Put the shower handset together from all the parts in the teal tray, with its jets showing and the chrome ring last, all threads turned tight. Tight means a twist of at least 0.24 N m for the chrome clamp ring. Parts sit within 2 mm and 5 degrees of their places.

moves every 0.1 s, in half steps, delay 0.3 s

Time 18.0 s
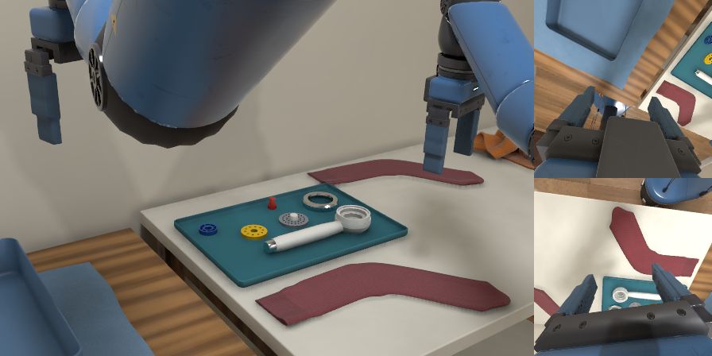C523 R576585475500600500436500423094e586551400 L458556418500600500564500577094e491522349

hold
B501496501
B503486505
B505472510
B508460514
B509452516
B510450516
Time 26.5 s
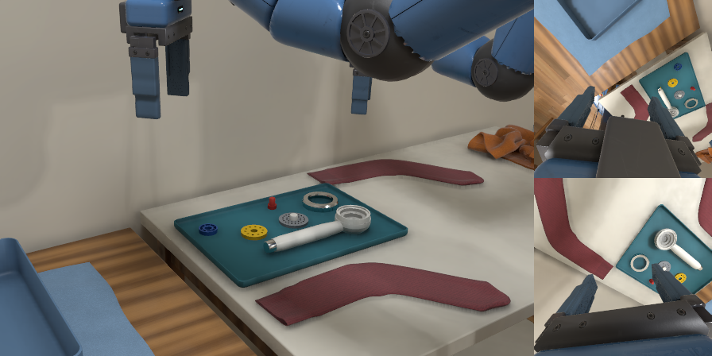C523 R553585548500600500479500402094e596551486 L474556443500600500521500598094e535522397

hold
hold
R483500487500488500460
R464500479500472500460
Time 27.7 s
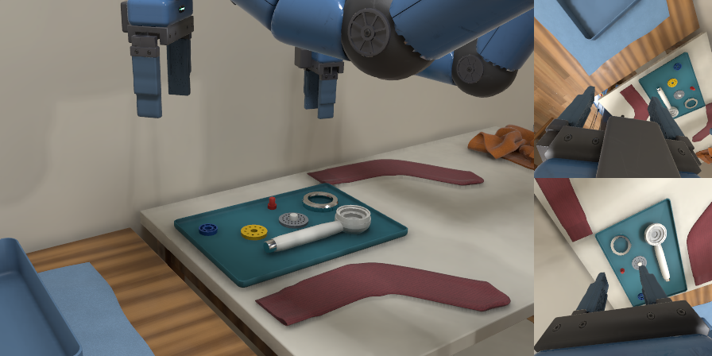C523 R529585535501600500539500408054e587550485 L475556443500600500521500598094e535522398

R408500446500432502500
R409498444500432502500
R409498444500432500500
R412502447500434500500
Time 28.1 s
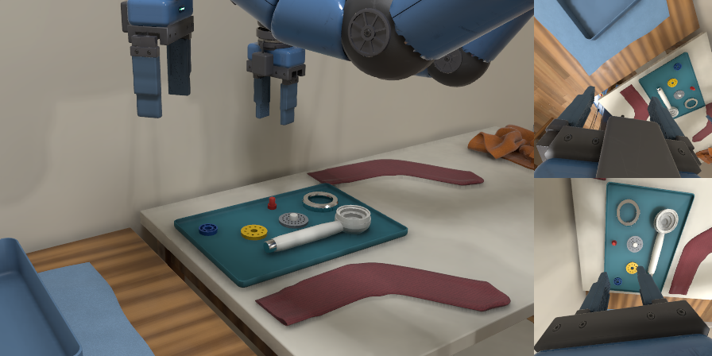C523 R508586523501600500580500440047e576545483 L475556444500600500521500598094e535522398

R426514457500442502500
R446528468500452502500
R469548482500454502500
R487564493500454502500
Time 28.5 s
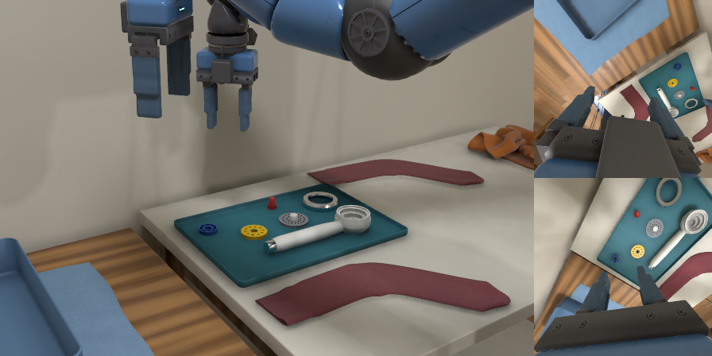C523 R488586512501600501599499487047e563538482 L475556443500600500521500598094e535522398

R498560500500462502500
R501544502500472500500
R502524500500484500500
hold
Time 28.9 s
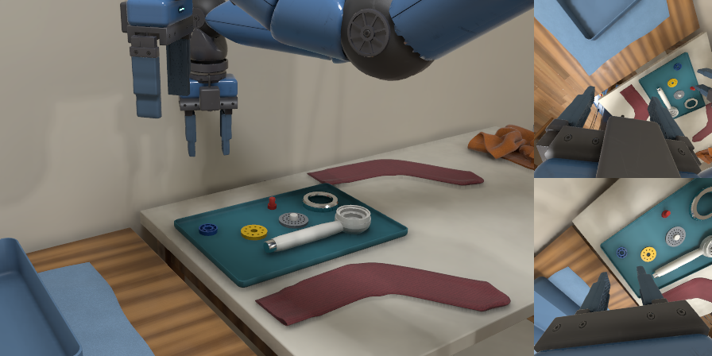C523 R482598508500600500598500522047e557534480 L475556443500600500521500598094e535522398

hold
hold
hold
hold
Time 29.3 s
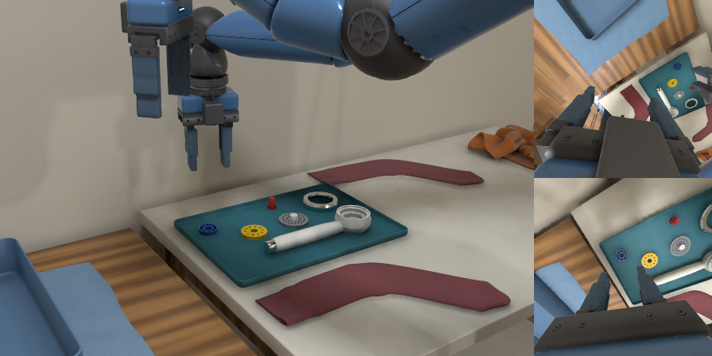C523 R482602508500600500595500532047e557533481 L475556443500600500521500598094e535522398

R501498502
hold
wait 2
R500504500 L500504500
R500516500e500516500 L500516500e500516500
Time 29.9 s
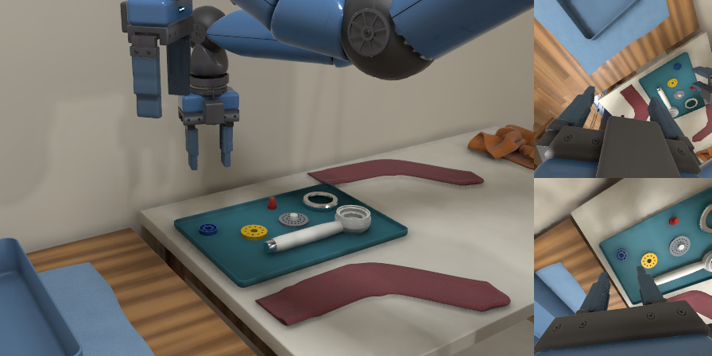C523 R482602508500600500595500531047e557533481 L475556443500600500521500598094e535522398

R500532500e502536500 L502532500e500534500
R500546500e502546500 L502544500e500546500
R500552500e500544500 L500552500e502546499
R500548500e500540500 L500550500e500544498
R500542500e500540500 L500542498e500540500
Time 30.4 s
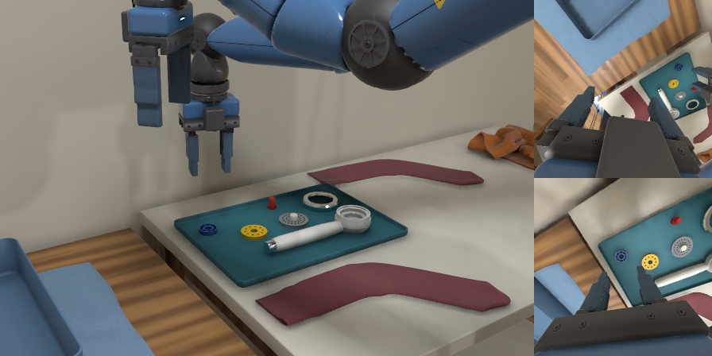C523 R483606508500600500595500531047e557537481 L475560443500600500521500598094e535526398

R500538500e500540500 L500538498e500540500
R500540498e500542500 L500538500e500540500
R500534500e502544500 L500532500e498540501
R500520500e502536499 L500520500e498530501
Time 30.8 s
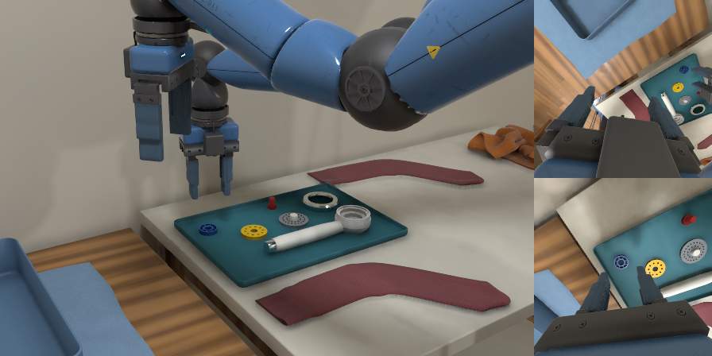C523 R482617508500600500595500531047e557546481 L475571444500600500521500598094e535536397

hold
hold
hold
hold
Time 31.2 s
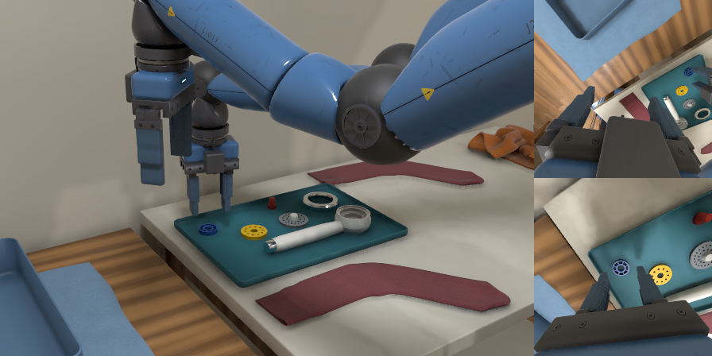C523 R482624508500600500595500531047e557555481 L475578443500600500521500598094e535544398

hold
R498510500 L500500500
R496522499
R497530497
